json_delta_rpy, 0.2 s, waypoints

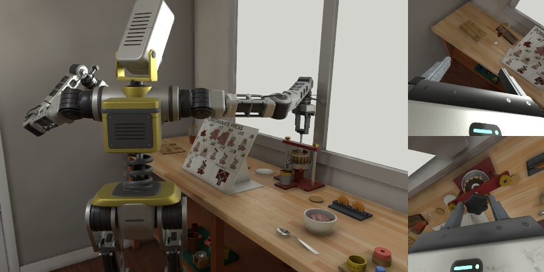R 321 -691 253, 0 0 -100, -97 -26 0, 57. L 515 214 380, 63 -44 -64, -58 -82 0, 110. Base. Camera -1103 -179 551, 97 -5 -22, -5 -100 0

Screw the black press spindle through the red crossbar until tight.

{"right": {"position": {"x": -0.4, "y": 1.4, "z": -1.0}, "rotation": {"roll": 0.0, "pitch": 0.0, "yaw": 14.0}}, "left": {"position": {"x": 0.0, "y": 0.1, "z": -0.1}}}
